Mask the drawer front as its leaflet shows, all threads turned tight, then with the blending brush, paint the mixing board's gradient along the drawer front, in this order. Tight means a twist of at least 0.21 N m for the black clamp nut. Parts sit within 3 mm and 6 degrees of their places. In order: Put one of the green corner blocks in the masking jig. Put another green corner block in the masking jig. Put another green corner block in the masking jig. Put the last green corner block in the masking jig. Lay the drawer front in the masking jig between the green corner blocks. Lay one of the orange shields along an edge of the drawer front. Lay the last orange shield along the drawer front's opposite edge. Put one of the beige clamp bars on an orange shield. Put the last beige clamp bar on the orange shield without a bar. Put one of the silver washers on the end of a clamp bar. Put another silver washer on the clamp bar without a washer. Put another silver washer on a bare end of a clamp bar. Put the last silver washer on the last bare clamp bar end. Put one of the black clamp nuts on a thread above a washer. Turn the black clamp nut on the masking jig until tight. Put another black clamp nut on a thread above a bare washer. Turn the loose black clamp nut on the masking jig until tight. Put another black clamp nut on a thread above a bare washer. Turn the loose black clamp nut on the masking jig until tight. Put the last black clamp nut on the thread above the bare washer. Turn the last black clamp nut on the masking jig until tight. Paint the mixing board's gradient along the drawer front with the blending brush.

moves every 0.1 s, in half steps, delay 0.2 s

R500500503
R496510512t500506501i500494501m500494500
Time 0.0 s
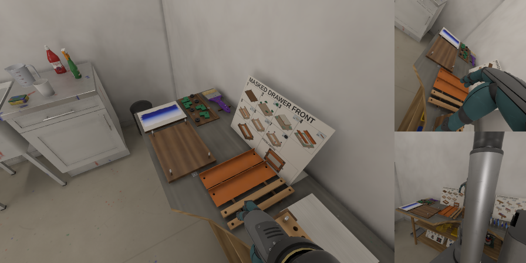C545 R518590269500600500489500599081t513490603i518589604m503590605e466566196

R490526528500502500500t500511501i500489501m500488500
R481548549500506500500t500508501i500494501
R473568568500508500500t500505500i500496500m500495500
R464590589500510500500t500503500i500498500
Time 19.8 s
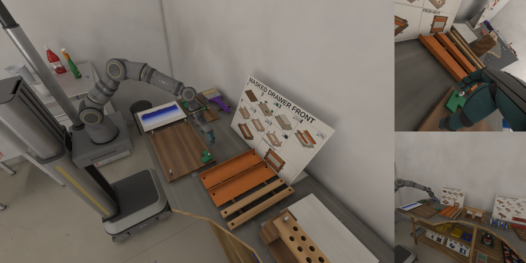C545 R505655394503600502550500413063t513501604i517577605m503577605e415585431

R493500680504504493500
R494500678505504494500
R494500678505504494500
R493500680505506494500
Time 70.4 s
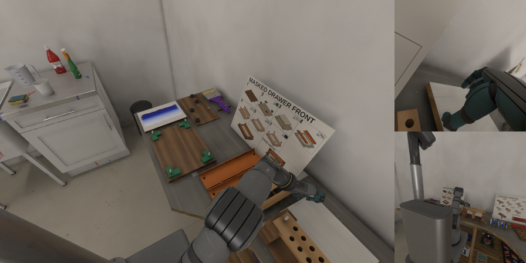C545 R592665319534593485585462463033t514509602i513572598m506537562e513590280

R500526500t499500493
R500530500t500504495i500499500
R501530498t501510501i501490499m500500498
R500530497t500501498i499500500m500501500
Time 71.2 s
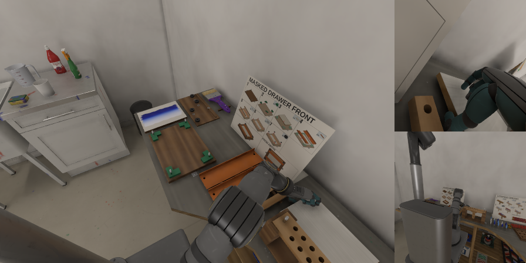C545 R592673319534593485585462463034t513508596i513571596m506537562e514593282

R506502487
R506500487
R506496487
R504490488e504494488
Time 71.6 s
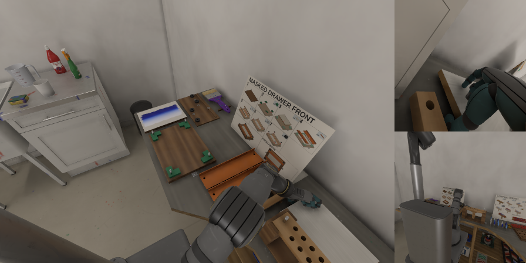C545 R592675318535593485585462463038t513505595i513574596m506537562e515594282

R506480487t499500500
R506470487
R506460487500504500500
R505452484500508500500
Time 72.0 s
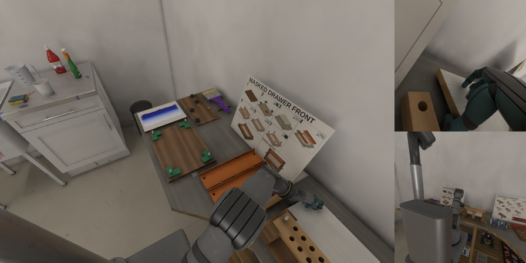C545 R593674316534593485585462463039t513505595i513574596m506537562e515593280

R506442479500514500500
R507434472500520500500
R508424468500528500500t499501499
R509418464500534500500
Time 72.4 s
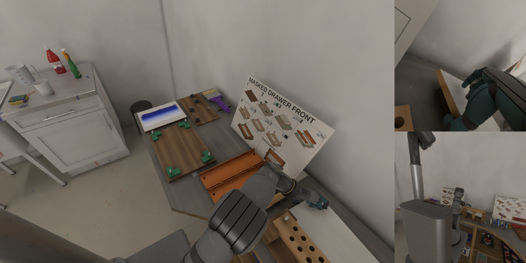C545 R594667314534593484584462461039t513504595i513574596m506537562e514590278

R510414459500538500500
R511412452500540500500t499501500
R513414446499542502500
R514418442500542503500
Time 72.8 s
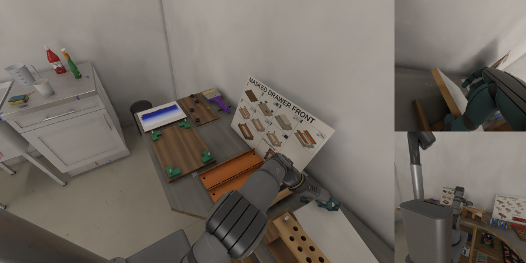C545 R595656309532593479577462448038t513505595i513574596m506537562e513588276

R517424439502542501500
R518428434500540500500
R520436431500540500500
R521442430500538500500
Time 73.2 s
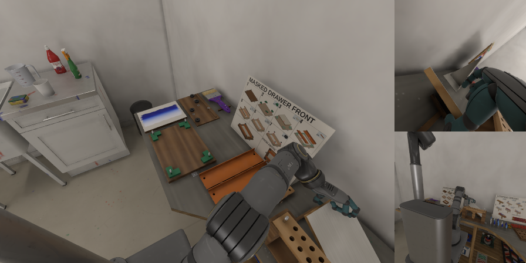C545 R597644301526593473564463433038t512505595i513574596m506537562e513587275

R521450430500536500500
R520454431502532501500t501500500
R522462435503526503500
R521470440503520503500
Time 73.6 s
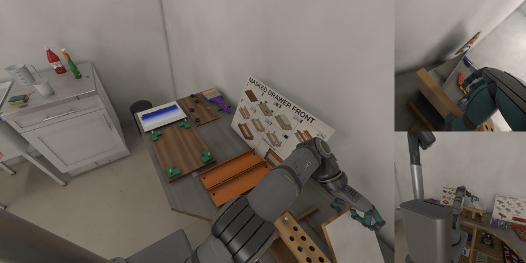C545 R600634290520593469549463421038t512505595i513574596m506537562e516589274

R518478453503512503500
R513484465503506503500
R509490476
hold
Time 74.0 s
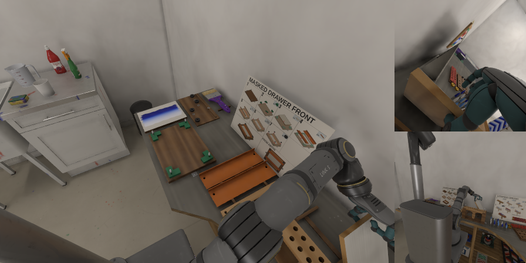C545 R603629282515594468540465415038t513505595i513574596m506537562e519591273

Rt500500501
hold
hold
Rt500500499
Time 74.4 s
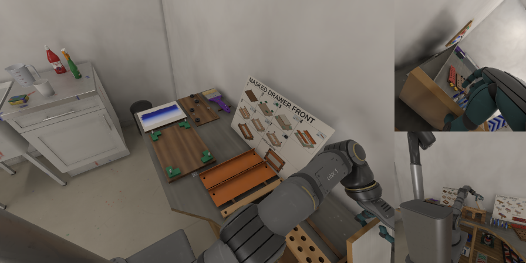C545 R604628279514594469539466415038t513505595i513574596m506537562e519590271

Rt500499502i500502503m499499504
Rt501495506i501507507m499501518
Rt501490508i503512508m498518535
Rt500488506i505512505m498546538
Rt498491502m499546525
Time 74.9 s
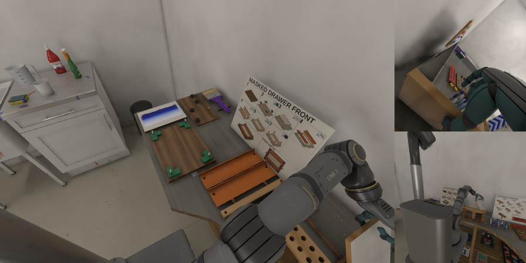C545 R604628279514594469539466415044t513501599i513579601m505536573e519590271

Rt501496500m500535509
Rt500498500m500518500
hold
hold
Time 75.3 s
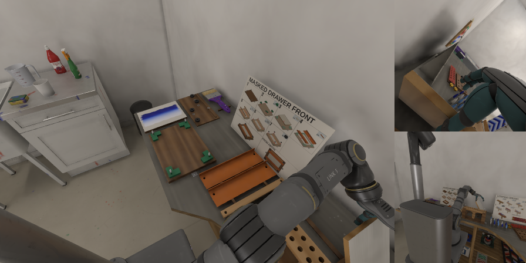C545 R604628279514594469539466415081t513490603i518589604m503584606e519590271

Rt500505502i500495501m500498500
Rt500506502i500492501m500495500
Ri500492501
Rt500499500i500494500m500495500
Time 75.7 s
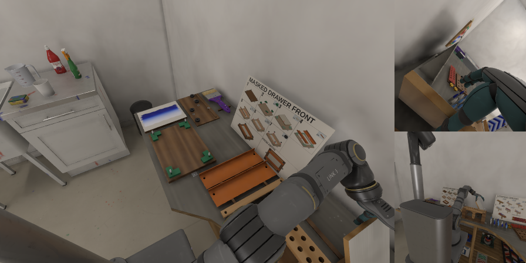C545 R604628279514594469539466415081t512490603i518586605m503588605e519590271

Ri500495500m500495500
Ri500495500m500495500
Ri500495500m500495500
Ri500495500m500495500
